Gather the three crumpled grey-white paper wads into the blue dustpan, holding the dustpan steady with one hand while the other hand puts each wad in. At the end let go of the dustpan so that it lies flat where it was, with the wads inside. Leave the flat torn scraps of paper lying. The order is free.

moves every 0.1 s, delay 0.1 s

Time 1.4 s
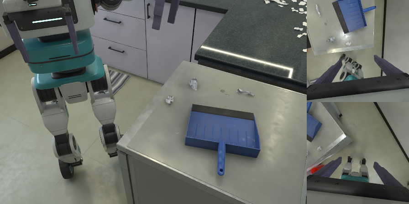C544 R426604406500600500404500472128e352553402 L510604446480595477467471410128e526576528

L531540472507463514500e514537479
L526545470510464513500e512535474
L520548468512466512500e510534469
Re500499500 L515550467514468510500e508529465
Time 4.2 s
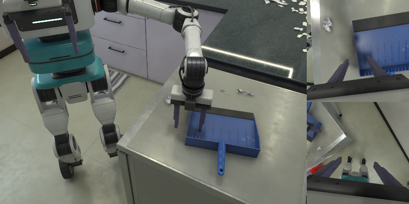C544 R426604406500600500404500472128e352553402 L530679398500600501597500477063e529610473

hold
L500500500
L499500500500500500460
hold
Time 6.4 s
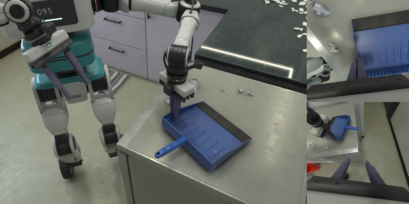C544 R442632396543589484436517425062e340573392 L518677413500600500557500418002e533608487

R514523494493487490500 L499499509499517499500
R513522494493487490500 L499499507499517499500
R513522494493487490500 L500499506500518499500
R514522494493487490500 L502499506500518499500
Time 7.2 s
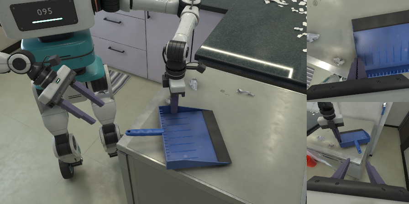C544 R454652391572569491477511403062e332595388 L518678420500600500507500400002e534607493

R512521495494488490500e501513500 L501509500e500500501
R511520496494489491500e506502499 L500503500
R509516497495491493500e510495499
R507508497496494495500e510490499 Le500498500
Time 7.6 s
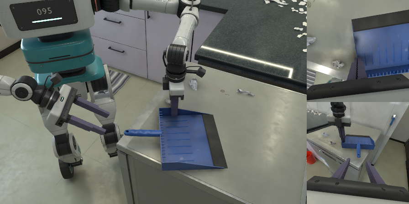C544 R460662389582557499497504400062e333601388 L518681420500600500502500400011e534608493

R502505498e507493499
Re501499500
R500498500500500500500e499500500
Re501500500
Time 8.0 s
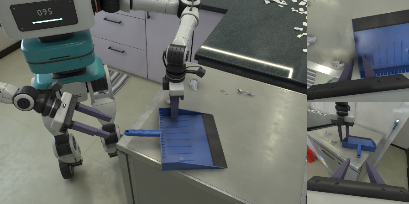C544 R461665388585553502502500400062e336598388 L518681420500600500502500400034e534607493

R500500499e500500500
Re500501500
R500500500
hold
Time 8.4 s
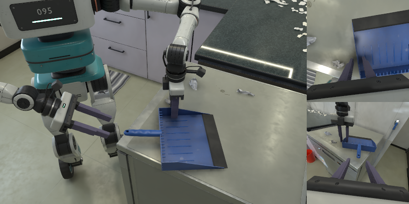C544 R461665388585553502502500400062e335598388 L518681420500600500502500400034e534607493

hold
R507503500 L500489500
R516507501e520500499 L500476500500499500528
R526512501e531501500 L502464503500497500500
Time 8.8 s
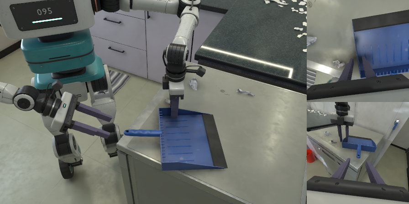C544 R462665388585553502502500400062e336599388 L518679420500600500502500400034e534607493

R533514501e537504501 L504460508500494500500
R535515501 L507472513500488500500e501494513
R534515501 L509490519501484500500e501493519
R530511500 L511498521500482500500
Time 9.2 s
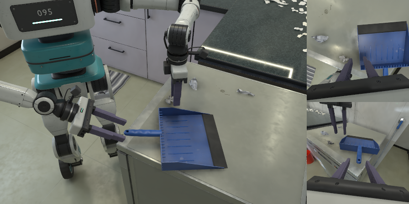C544 R476671389585553502502500400062e352600388 L520665423501600499513499401053e535603497

R523512501 L510502521500481500500
R519508500 L510502521501481500500
R514507499500500500460 L510501520500481500500
R508503499500500500460 L511501521500481500500
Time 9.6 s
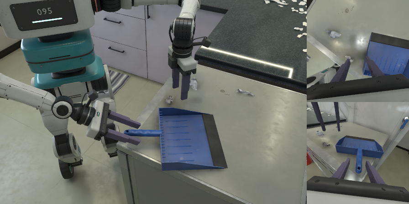C544 R487676389585553502502500400062e366600391 L524665432501600500540499408062e535600507

R503500500500500500460 L511502521500482501500
R500500500500501500460 L510502520500482501500
R500500500500500500474 L510502521501482500500
L510501521501482500500
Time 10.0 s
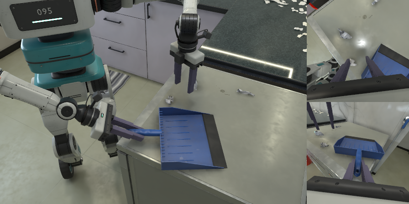C544 R489676389585553502502500400023e369600392 L529665441500600499564499424062e533597517

R500500500 L511501521500481500500
L510502521500481500500
L510502520500482500500
L511502520500482500500
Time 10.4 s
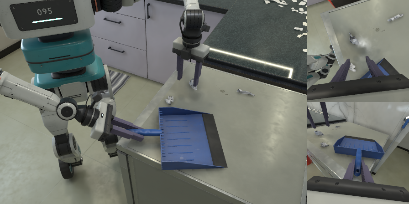C544 R489677389585553502503500400022e369599392 L534666450500600500584500445062e530594525

L511501521500482500500
L510501521500482500500
L510501520500481500500
L510502520501482500500
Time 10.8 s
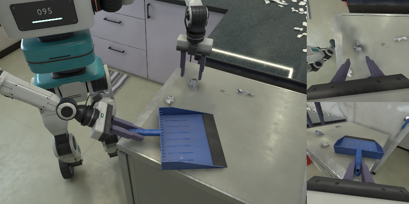C544 R489677389585553502503500400022e369599392 L539666459500600500596500470062e527590533

L509502519501483500500
L507501515500487500500
L505500510500492500500e495500509
L503500505500496500500
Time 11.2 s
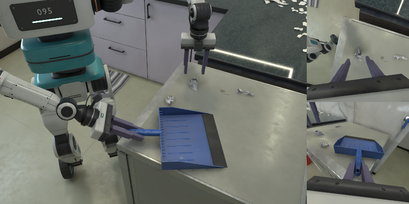C544 R489677389585553502503500400022e369599392 L542667467500600500600500495062e523587539

hold
hold
hold
L500508500
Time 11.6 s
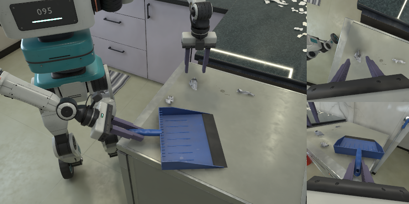C544 R489677389585553502503500400022e369599392 L543667469500600500600500499062e523588540

L500517500
L500525500
L500529500
L500527500
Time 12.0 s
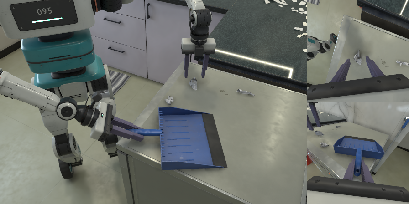C544 R489677389585553502503500400022e369599392 L543676469500600501600500499062e524588539

L501521500
L500515500
L500510500
L500505500
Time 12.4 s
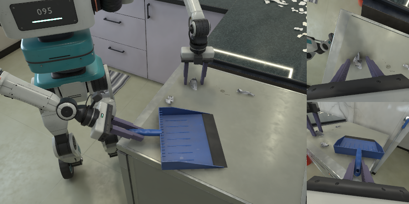C544 R489677389585553502503500400022e369599392 L543684469500600500600500499062e525589536

hold
hold
L500503500
L500504500
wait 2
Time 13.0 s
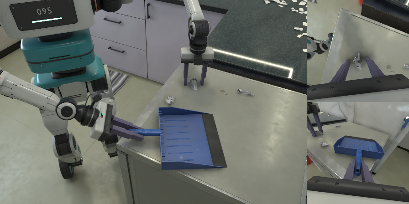C544 R489677389585553502503500400022e369599392 L543685469500600500600500499062e525589536

L500502500
L500501500500500500461
L500500500
hold
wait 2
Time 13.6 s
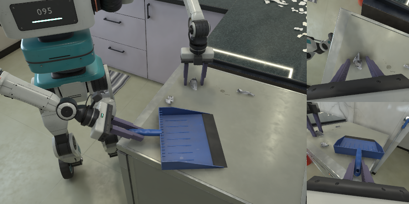C544 R489677389585553502503500400022e369599392 L543685469500600500600500499054e525589536

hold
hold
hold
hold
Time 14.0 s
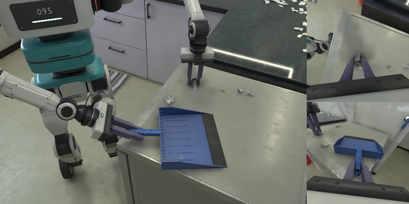C544 R489677389585553502503500400022e369599392 L543685469500600500600500499028e525589536

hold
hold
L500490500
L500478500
